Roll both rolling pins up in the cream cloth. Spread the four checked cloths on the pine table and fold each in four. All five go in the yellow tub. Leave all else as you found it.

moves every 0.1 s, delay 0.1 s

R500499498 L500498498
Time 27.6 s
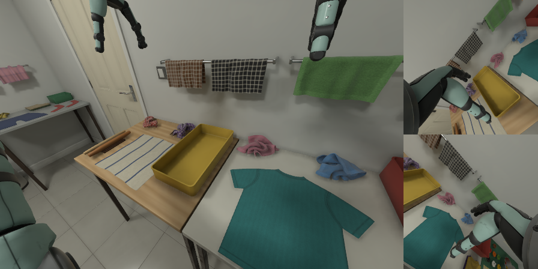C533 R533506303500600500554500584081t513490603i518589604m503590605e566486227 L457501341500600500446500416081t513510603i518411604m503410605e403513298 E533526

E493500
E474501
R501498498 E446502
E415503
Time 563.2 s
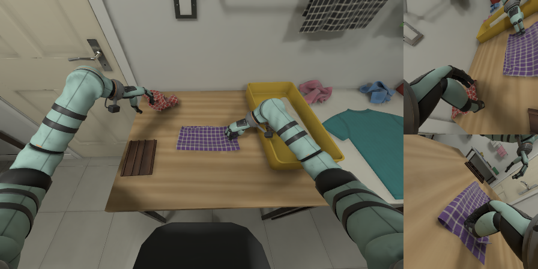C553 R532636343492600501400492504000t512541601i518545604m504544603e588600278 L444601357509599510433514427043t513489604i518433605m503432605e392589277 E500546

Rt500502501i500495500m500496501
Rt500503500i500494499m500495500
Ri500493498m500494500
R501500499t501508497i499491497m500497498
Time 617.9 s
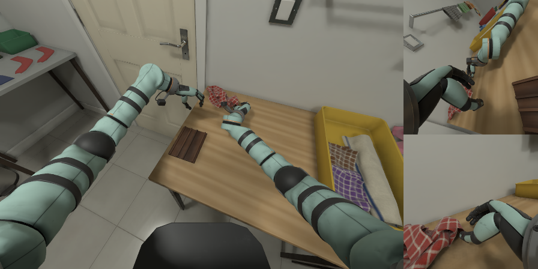C553 R547632390490554583595481524026t513520604i518559605m503559605e562605283 L492611368525597505405526482036t513485604i518437605m503437605e429584299 E500546

R502504506
R503502507
R505500507
R505500507
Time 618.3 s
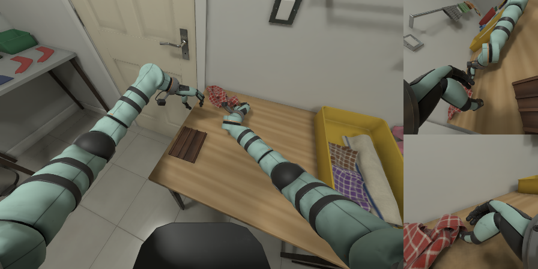C553 R547635394489553584595482524026t513520604i518559605m503559605e560603285 L492610368525597505405526482036t513485604i518437605m503437605e429584299 E500546

R504498507
R503497505
R503497503
R502498501
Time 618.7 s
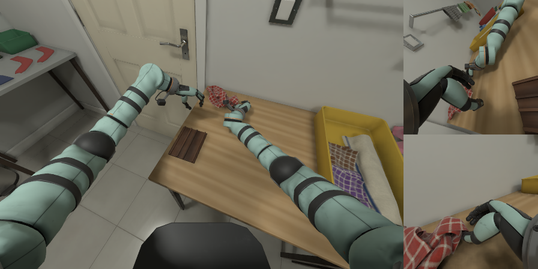C553 R549635397489553584595482524026t513520604i518559605m503559605e558599288 L492610368525597505405526482036t513485604i518437605m503437605e429584299 E500546

hold
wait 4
R499497498
hold
hold
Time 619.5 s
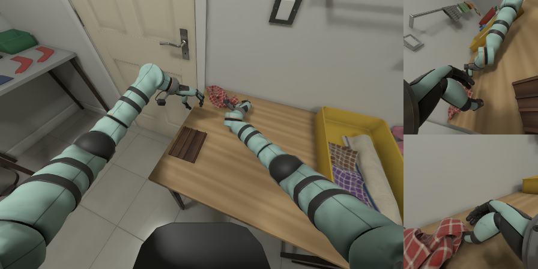C553 R549635398489553584595482524026t513520604i518559605m503559605e558599289 L492610368525597505405526482036t513485604i518437605m503437605e429584299 E500546

hold
R500498497t500501500i500499500m500499500
Rt501508499i500495499m500497499
R499498498t500504500i500496500m500496500
Rt501508498i500495499m500497499
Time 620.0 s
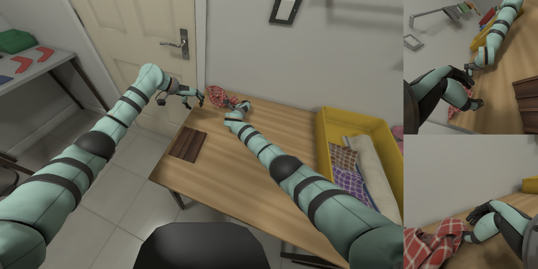C553 R549635398489553584595482524024t513521604i518557605m503558605e558599288 L492610368525597505405526482036t513485604i518437605m503437605e429584299 E500546

R499497498t500499501i500500501m500499501
R499497498t500501500i500499500m500499500
R499498498t501510497i500493498m500496499
R498498498t500502500i500496500m500496500
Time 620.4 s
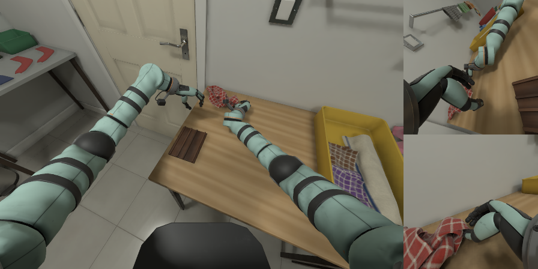C553 R549635398489553584595482524017t513525604i518555605m503555605e558599288 L492610368525597505405526482036t513485604i518437605m503437605e429584299 E500546

Rt499501501i500497501m500496500
R499497497t499498502i500499501m500496501
R499497497t499501501i500497500m500496500
R499498498t500504500i500495500m500495500
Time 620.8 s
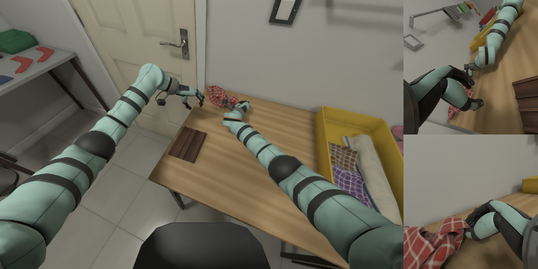C553 R548634397489553584595482524009t513528604i518550605m503550605e557599288 L492610368525597505405526482036t513485604i518437605m503437605e429584299 E500546

R499498498t500505500m500495500
R499497498t500505500i500495500m500495500
Rt500504500i500494499m500495500
R500498498t500504500m500495500
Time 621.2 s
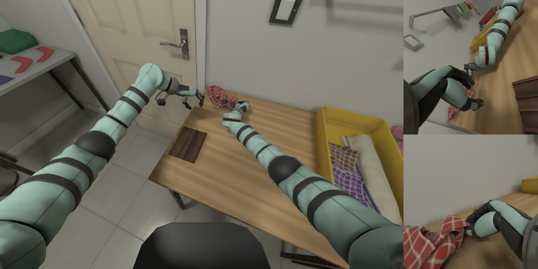C553 R548634397489553584595482524000t513533604i518545606m503545605e557600288 L492610368525597505405526482036t513485604i518437605m503437605e429584299 E500546

Rt500506500i500494499m500495500
Rm500496500
Rt500509498i499496499m500497499
Rt502521491i498487494m501492495
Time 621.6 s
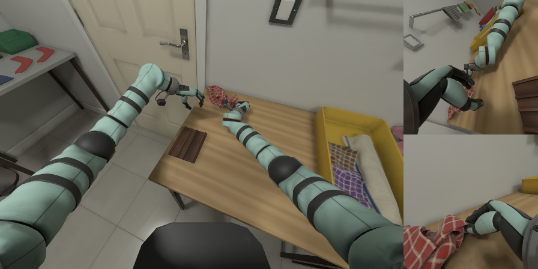C553 R547634397489553584595482524000t512533606i518543606m503541606e557600288 L492610368525597505405526482036t513485604i518437605m503437605e429584299 E500546

Rt504533483i497479489m502488493
Rt505537478i497475486m502486491
hold
Rt505534480m502489493
hold
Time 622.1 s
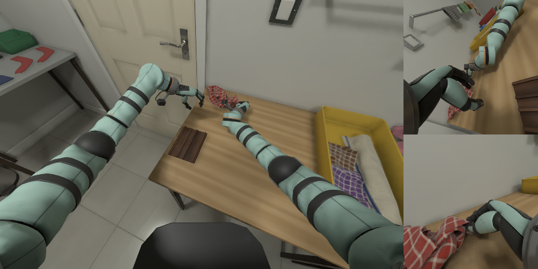C553 R548634397489553584595482524000t513538604i518542606m503538605e557600288 L492610368525597505405526482036t513485604i518437605m503437605e429584299 E500546

R501496498
R501494497
R501493497
R502491496
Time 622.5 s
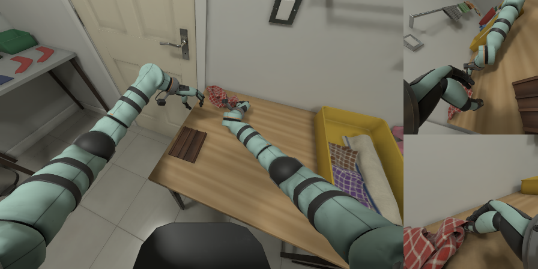C553 R548633397489553584595482524000t512539604i518543606m503540606e558600287 L492610368525597505405526482036t513485604i518437605m503437605e429584299 E500546

R503489495
R503487493
R503485490
R503483486
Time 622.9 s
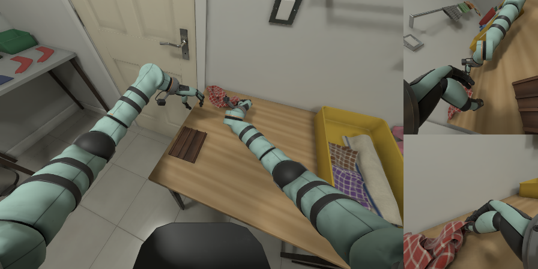C553 R549629394489554584595482524000t512539604i518543606m503539606e561602285 L492610368525597505405526482036t513485604i518437605m503437605e429584299 E500546

R502480484e505513486
R503483486
hold
R500497498
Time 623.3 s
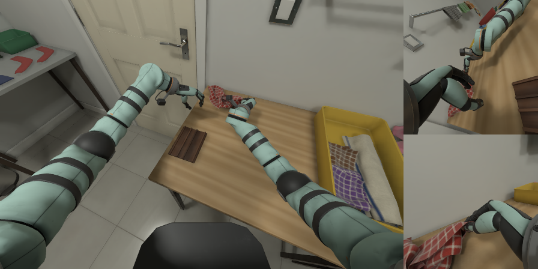C553 R550622389489554584595482524000t512539604i518543606m503539606e564608280 L492610368525597505405526482036t513485604i518437605m503437605e428584299 E500546

hold
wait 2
R500498499
R500497499 L499498498
R498492497499499500500 L497496498498498499500t500499500
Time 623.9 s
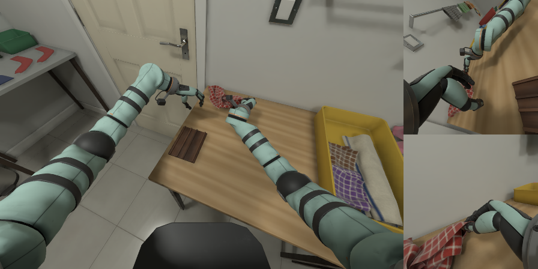C553 R550622389489553584595482524000t512539604i518543606m503539606e564608279 L492610368525597505405526482036t513485604i518437605m503437605e428584299 E500546

R496485495497497499500 L494494498497495498500
R495477493495495498500 L490493497495493498500t500495500i500502500m500502500
R494472491494494498500 L487492496494491497500t500499500i500501500m500501500
R494471491494493497500 L486491496494490496500t500496500i500502500m500502500
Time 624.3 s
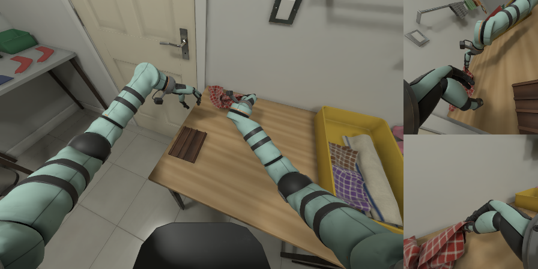C553 R548615387486558580594482530000t512539604i518543606m503539606e565608279 L488608367528596501408527473032t513483604i518438605m503438605e425584298 E500546

R493471491494491497500e507495505 L486491497493490496500t500502500i500500501m500499500
R493471491494490497500e508493506 L487491497493491496500m500499500
R494471492494489496500e507493506 L487491497493492496500m500499500
R494472492495489495500e506492507 L487492497494492497500t500501500
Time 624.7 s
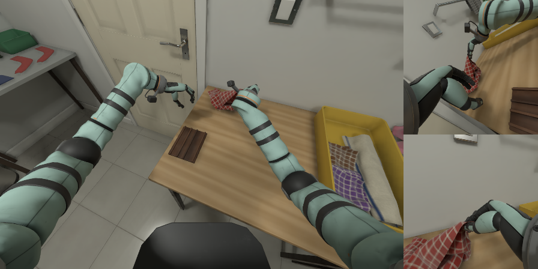C553 R545603383478567571588481544000t512539604i518543606m503539606e567607280 L483605366534594496415529457033t513483604i518438606m503437605e419586295 E500546

R494474492495489495500e506492508 L488493497494492497500
R495475493495489495500e506491508 L489492497494493497500i500500499
R495476493496488495500e506490508 L490492497495493497500
R495477493497488495500e506490508 L490493497495493497500
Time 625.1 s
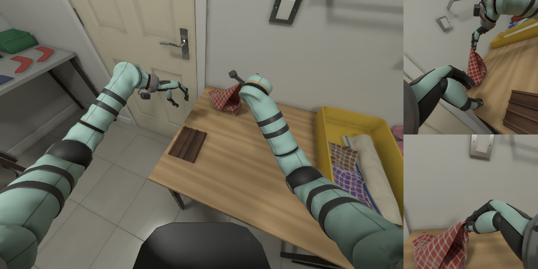C553 R542592380472574562577479560000t512539604i518543606m503539606e570604283 L478602365539592491422528444033t513484604i518438605m503437605e414586293 E500546

R495478493497489495500e506489508 L490493497495494497500
R495478494497489494500 L490493497495494497500
R495479494497488494500 L491493497495494497500
R496480494497488494500 L491494497496495497500
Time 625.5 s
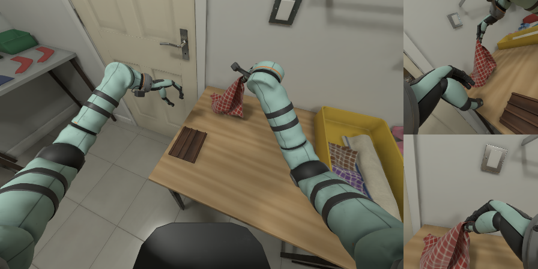C553 R539584377469579553563476574000t512539604i518543606m503539606e573599286 L473600365544589488429526435034t513484604i518438605m503437605e409586291 E500546

R496480494497489494500 L491494497496495497500
R495480494498489494500 L492494497496495497500
R496481494498489493500 L492494498496495498500
R497482494498489493500 L492494498496496498500
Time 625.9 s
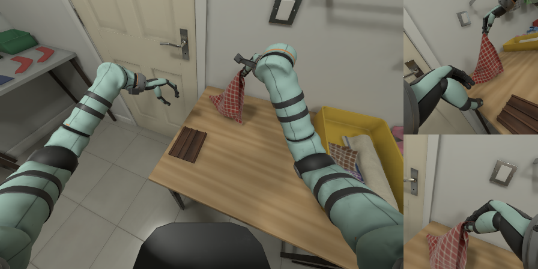C553 R537576374468584544546473585000t512539604i518543606m503539606e574594289 L469597364549586486436525428034t513484604i518438605m503437605e406586289 E500546

R496483495499489494500 L493494497496496498500
R497486496499491495500 L494495497497496498500
R498489496499494496500 L496496498498497498500
R499494497500497498500
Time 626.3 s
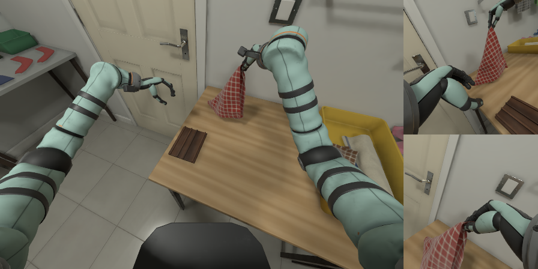C553 R536570373470588537531472591000t512539604i518543606m503539606e576589293 L466596363552584485441523422034t513484604i518438605m503437605e403586288 E500546

L500498499
hold
hold
hold
